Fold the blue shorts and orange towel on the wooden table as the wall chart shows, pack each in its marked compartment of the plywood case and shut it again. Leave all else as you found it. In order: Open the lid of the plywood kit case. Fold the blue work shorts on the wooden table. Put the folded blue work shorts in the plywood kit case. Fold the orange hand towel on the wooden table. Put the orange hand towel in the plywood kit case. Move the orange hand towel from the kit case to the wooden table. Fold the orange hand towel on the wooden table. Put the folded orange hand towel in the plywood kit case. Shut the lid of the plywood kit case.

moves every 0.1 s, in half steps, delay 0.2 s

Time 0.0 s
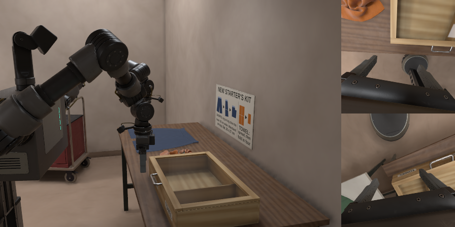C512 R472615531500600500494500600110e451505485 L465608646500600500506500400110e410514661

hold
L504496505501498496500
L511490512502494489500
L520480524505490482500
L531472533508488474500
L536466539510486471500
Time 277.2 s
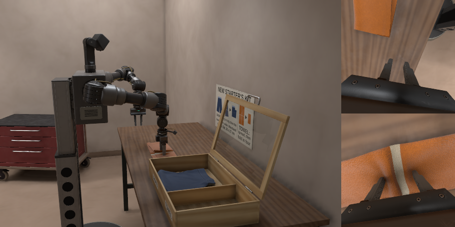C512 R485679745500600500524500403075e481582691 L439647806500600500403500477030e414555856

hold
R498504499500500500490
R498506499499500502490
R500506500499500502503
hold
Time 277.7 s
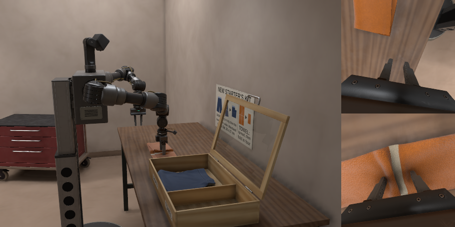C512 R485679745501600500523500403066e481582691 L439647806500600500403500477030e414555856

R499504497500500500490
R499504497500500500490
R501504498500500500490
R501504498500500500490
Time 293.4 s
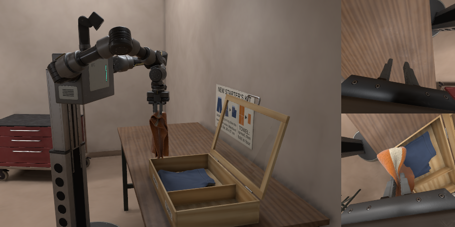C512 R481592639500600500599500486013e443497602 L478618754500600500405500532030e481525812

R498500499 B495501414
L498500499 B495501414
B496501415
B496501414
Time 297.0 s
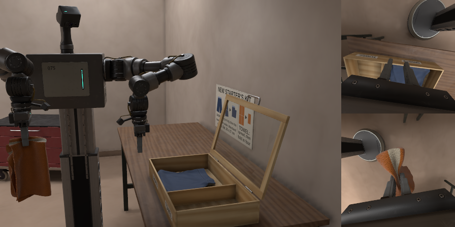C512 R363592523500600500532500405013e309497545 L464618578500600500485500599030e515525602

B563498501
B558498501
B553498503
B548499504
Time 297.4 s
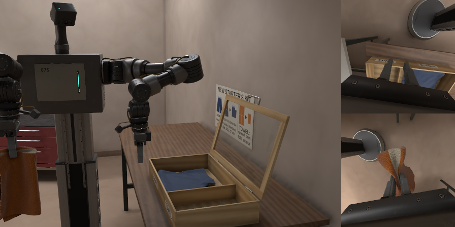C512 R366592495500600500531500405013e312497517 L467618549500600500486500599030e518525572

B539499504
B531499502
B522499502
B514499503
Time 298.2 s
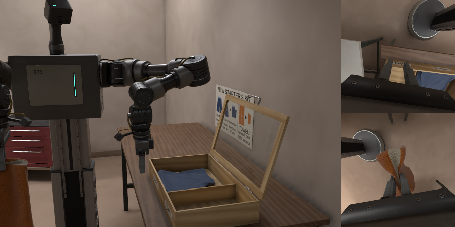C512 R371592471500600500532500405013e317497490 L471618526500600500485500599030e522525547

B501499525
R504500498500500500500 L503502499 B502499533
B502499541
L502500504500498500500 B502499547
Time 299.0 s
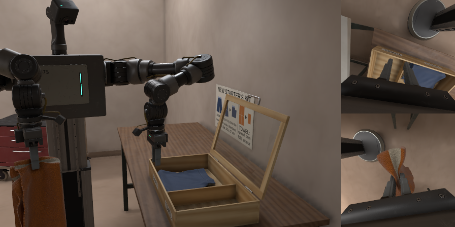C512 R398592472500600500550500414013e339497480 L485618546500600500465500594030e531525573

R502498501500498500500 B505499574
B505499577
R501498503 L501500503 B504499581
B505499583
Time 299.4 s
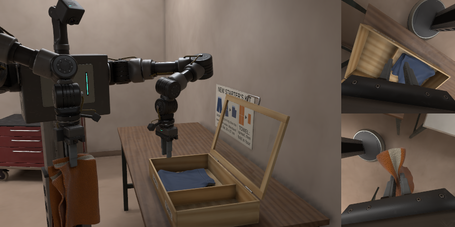C512 R425592478500600500568500426013e365497474 L495618569500600500446500584030e534525604

R498498503498498499500 B505499586
B505499588
B505499588
R500498500500498500500 B506499589
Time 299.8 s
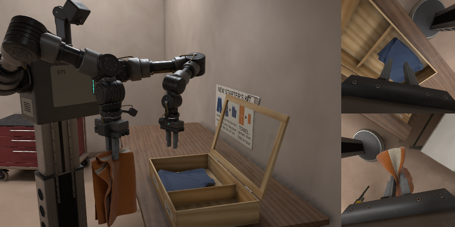C512 R454592493500600500584500445013e397497474 L500618598500600500427500569030e530525641

B506499587
B506499587
B505499584
B505499582
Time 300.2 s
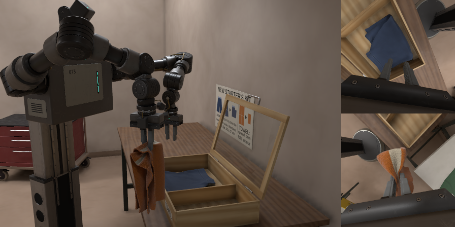C512 R481592515500600500595500468013e429497482 L498618628500600500412500548030e516525677

B505499579
B505499573
B505498570
B505498565
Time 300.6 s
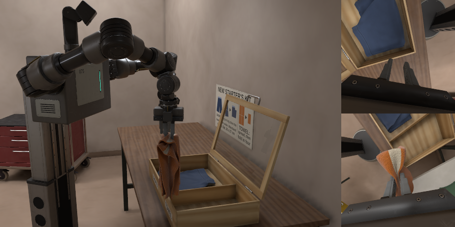C512 R498592540500600500600500491013e457497497 L490618654500600500404500527030e495525706

B504498559
R497500498 B504498554
B504498546
R498498496 L499498497 B504498540
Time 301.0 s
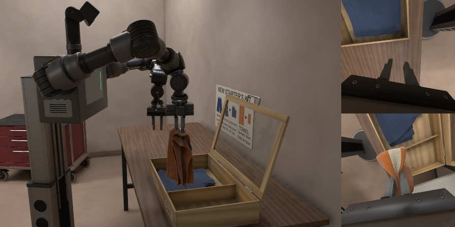C512 R508592563500600500600500510013e476497513 L479618673500600500400500508030e473525726

B504498532
B503498525
L502500497 B502498518
R499500497500500500500 B502498510
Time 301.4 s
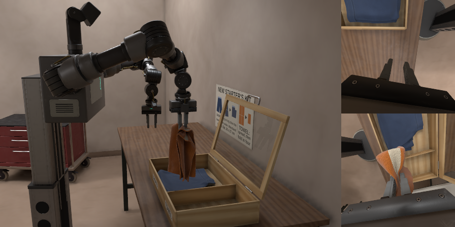C512 R512592578500600500598500521013e488496527 L470618684500600500400500497030e456525738

hold
hold
hold
hold
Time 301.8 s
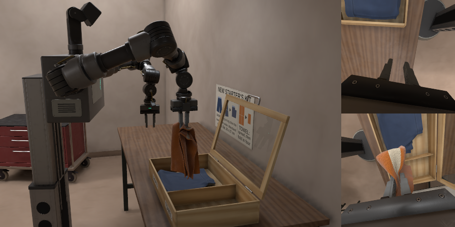C512 R513592580500600500597500523013e489497529 L469618686500600500400500495030e454525739

hold
hold
B500500500
hold
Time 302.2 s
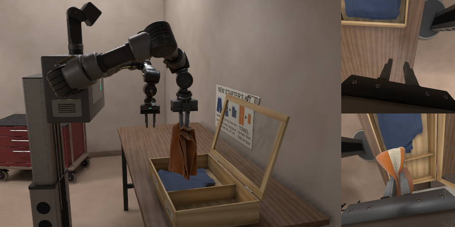C512 R513592580500600500597500522013e489497529 L469618686500600500400500495030e454525739

hold
hold
hold
hold
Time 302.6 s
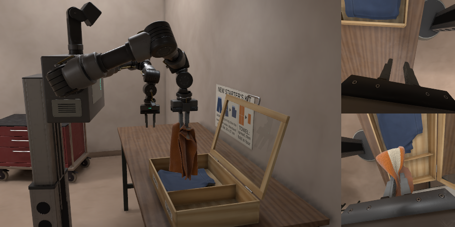C512 R513592580500600500597500522013e489497529 L469618686500600500400500495030e454525739

hold
hold
hold
hold
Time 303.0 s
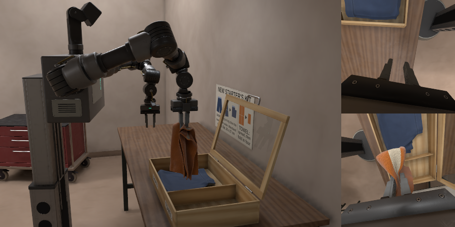C512 R513592580500600500597500522013e489497528 L469618686500600500400500495030e454525739

hold
hold
hold
hold
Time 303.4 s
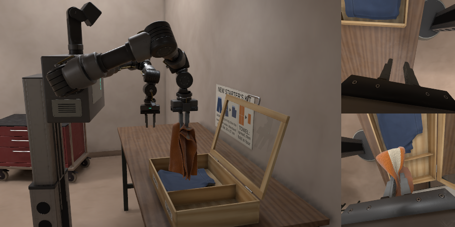C512 R513592580500600500597500522013e489497529 L469618686500600500400500495030e454525739

hold
hold
hold
hold
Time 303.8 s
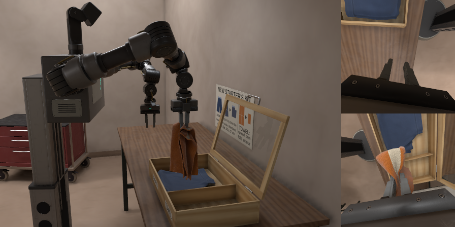C512 R513592580500600500597500522013e489497529 L469618686500600500400500495030e454525739

hold
hold
hold
hold
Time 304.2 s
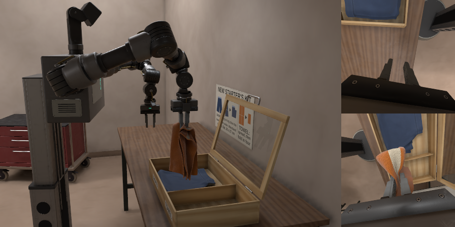C512 R513592580500600500597500522013e489497529 L469618686500600500400500495030e454525739

hold
hold
hold
hold
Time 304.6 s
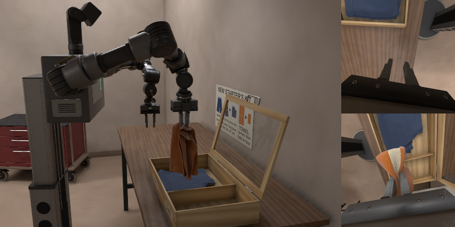C512 R513592580500600500597500522013e489497529 L469618686500600500400500495030e454525739

hold
hold
hold
R510500492501498498500
R525500485502498494500
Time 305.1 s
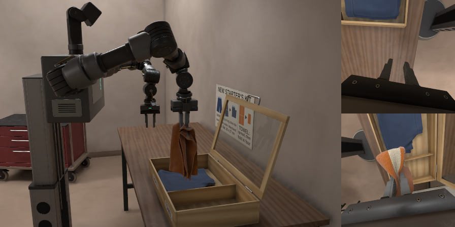C512 R513592580500600500597500522013e489497529 L469618686500600500400500495030e454525739

R540502477501500491500
R549504471502500489500
R554504467504498488500
R557502467503498485500
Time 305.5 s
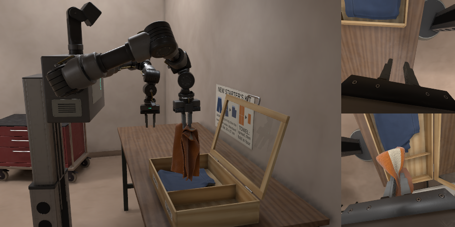C512 R519593577504600501597496522013e489497526 L469618686500600500400500495030e454525739

R557502467503500485500
R557502467503500485500
R556504468503498485500
R557504467503498485500
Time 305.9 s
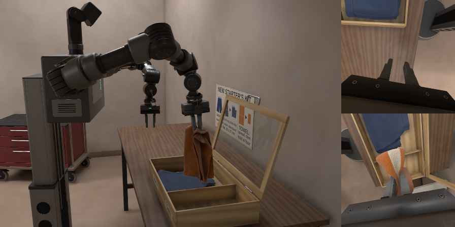C512 R530593570512599503597487523013e490499521 L469618686500600500400500495030e454525739

R557502467503500485500
R556502468503500485500
R555506470503500485500
R554510474505500486500
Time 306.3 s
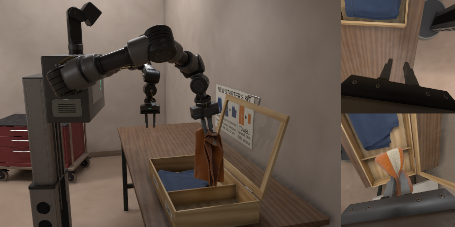C512 R540594565520598505595479523013e490501518 L469618686500600500400500495030e454525739

R555514480505500486500
R555520484504500483500
R553526490503500482500
R549530493503500482500
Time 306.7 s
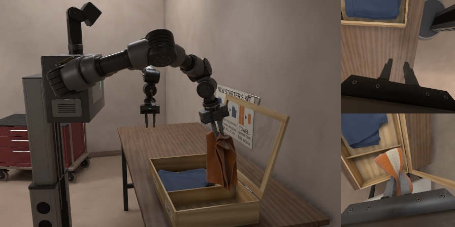C512 R551596559529596507593471522013e490505515 L469618686500600500400500495030e454525739

R540528498503500485500e508542491
R529522500504500488500
R514512500
R506502499
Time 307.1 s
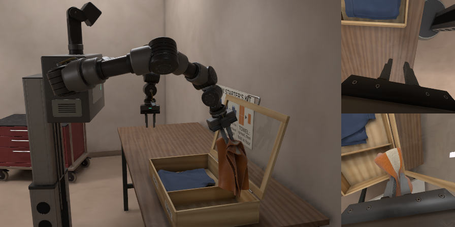C512 R561602558538592509589461522012e492511514 L469618686500600500400500495030e454525739

hold
hold
hold
hold
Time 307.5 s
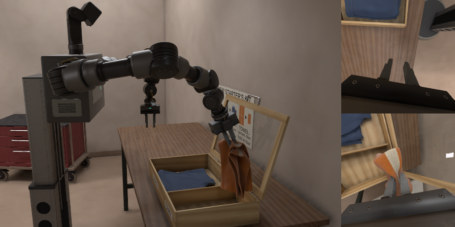C512 R563603558541591510588458521012e493514514 L469618686500600500400500495030e454525739

hold
hold
hold
hold
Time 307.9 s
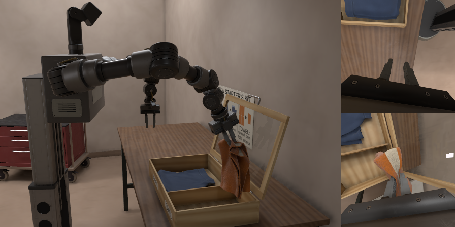C512 R563603558541591510588458521012e493514514 L469618686500600500400500495030e454525739

hold
hold
hold
R500500500
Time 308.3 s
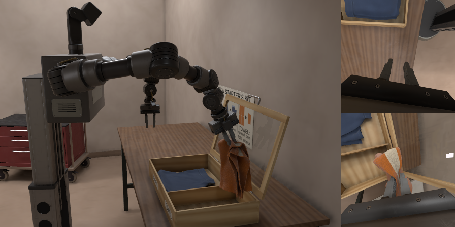C512 R563603558541591510588458521012e493514514 L469618686500600500400500495030e454525739

hold
hold
hold
hold
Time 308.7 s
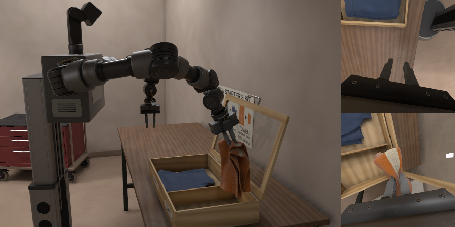C512 R563603558541591510588458521012e493514514 L469618686500600500400500495030e454525739

hold
hold
hold
hold
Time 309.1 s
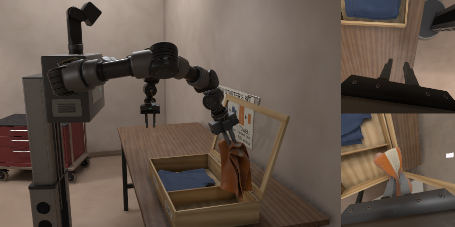C512 R563603558541591510588458521012e493514514 L469618686500600500400500495030e454525739

hold
hold
hold
hold
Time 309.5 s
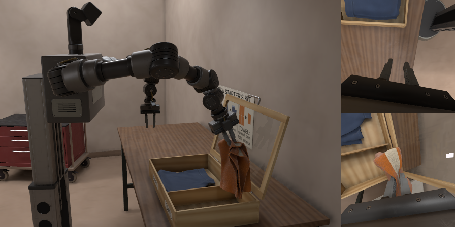C512 R563603558541591510588458521012e493514514 L469618686500600500400500495030e454525739

hold
hold
hold
hold
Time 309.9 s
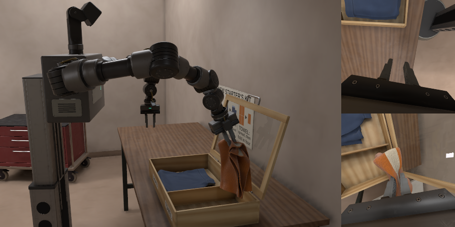C512 R563603558541591510588458521012e493514514 L469618686500600500400500495030e454525739

hold
hold
hold
hold
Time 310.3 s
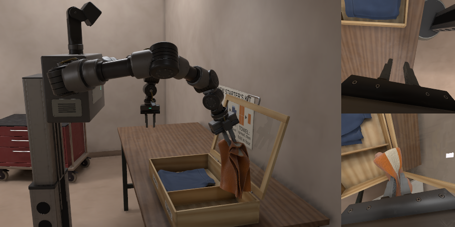C512 R563603558541591510588458521012e493514514 L469618686500600500400500495030e454525739

hold
hold
R500508500501500498500
R497520501
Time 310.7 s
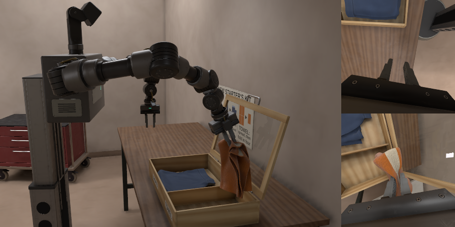C512 R563603558541591510588458521012e493514514 L469618686500600500400500495030e454525739

R496536499
R497544498499500497500e505538493
R497550498e506550492
R497550498
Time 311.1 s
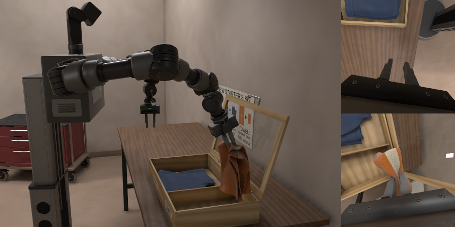C512 R563607558541591510588458521012e493517514 L469618686500600500400500495030e454525739

R494550498502500497500
R491548499
R485546497501500496500
R479542495501500496500
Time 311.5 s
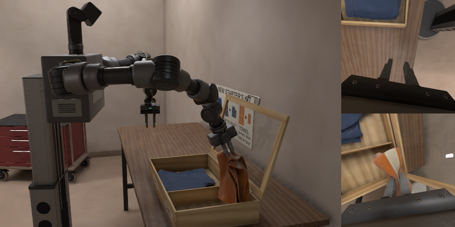C512 R562617558542590510588457521012e494525512 L469618686500600500400500495030e454525739

R473542493502500494500
R471540492502500494500
R468538493
R467536492
